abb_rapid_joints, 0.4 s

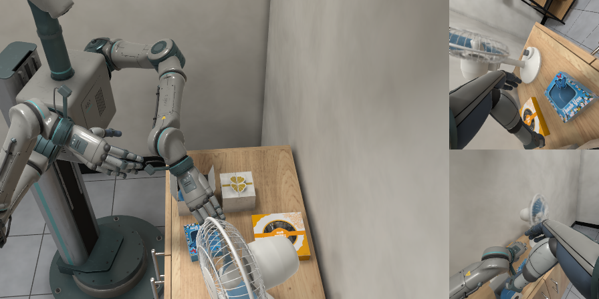R joints 153 105 91 139 60 107 -117, 369 -284 367, 55 60 -58, 74 -67 2, 93, tips 15 -10 122, 21 103 119, 4 105 123, -13 105 119, -28 101 98. L joints 111 -12 80 67 -86 -67 34, 553 -258 142, 44 23 -87, -44 90 1, 93, tips 15 18 118, 21 -112 115, 4 -113 118, -13 -114 115, -28 -109 93. Torso joints 685. Camera 785 -1016 1198, -17 67 -72, 97 23 -1
T_ROB_R: MoveAbsJ [153.2,105.3,91.0,138.6,60.2,107.2,-117.1], vmax, fine, tool0;
T_ROB_R: g_MoveTo 93.1;
T_ROB_R: Set_thumb [14.9,-9.7,122.0];
T_ROB_R: Set_index [21.3,103.4,119.1];
T_ROB_R: Set_middle [3.9,105.1,122.9];
T_ROB_R: Set_ring [-12.6,105.4,119.5];
T_ROB_R: Set_little [-28.4,101.5,98.4];
T_ROB_L: MoveAbsJ [110.8,-12.0,80.4,67.5,-85.9,-66.9,34.0], vmax, fine, tool0;
T_ROB_L: g_MoveTo 93.1;
T_ROB_L: Set_thumb [14.7,17.8,117.7];
T_ROB_L: Set_index [21.4,-111.6,114.7];
T_ROB_L: Set_middle [3.9,-113.0,118.2];
T_ROB_L: Set_ring [-13.0,-113.6,115.0];
T_ROB_L: Set_little [-27.9,-109.0,93.1];
Set_torso [685.0];

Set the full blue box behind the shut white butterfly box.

T_ROB_R: MoveAbsJ [153.2,105.3,91.1,138.5,60.2,107.2,-117.1], vmax, fine, tool0;
T_ROB_L: MoveAbsJ [106.4,-16.8,75.7,66.9,-93.4,-64.6,42.1], vmax, fine, tool0;
T_ROB_L: Set_thumb [14.8,17.7,117.8];
T_ROB_L: Set_index [21.5,-111.5,114.7];
T_ROB_L: Set_middle [4.0,-113.0,118.2];
T_ROB_L: Set_ring [-13.0,-113.7,114.9];
T_ROB_L: Set_little [-27.9,-109.2,93.0];
